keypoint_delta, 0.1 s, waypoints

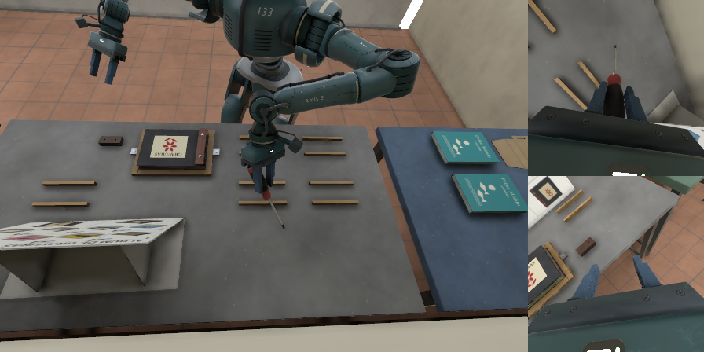R -499 585 717, -35 71 -61, -86 0 51, 60. L 42 585 327, 8 89 -46, -71 -27 -65, 32. Base. Camera 1583, 6 85 52, 100 -7 0

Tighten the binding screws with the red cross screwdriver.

R501501500499500499498499498 L540542475557482491516461446 B500500500
